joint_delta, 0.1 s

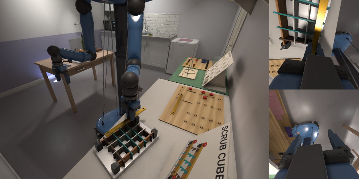R joints 4 -4 119 0 -115 -4, 396 -237 952, 0 0 -100, 0 -100 0, 94. L joints 23 14 92 0 -106 -42, 484 387 923, 0 1 -100, -33 -94 -1, 17. Torso joints 773. Base. Camera 916 615 1400, -77 -37 -53, -44 90 1

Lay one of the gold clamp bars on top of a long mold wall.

R500499501500500500500 L466536452505513528483 B500500500
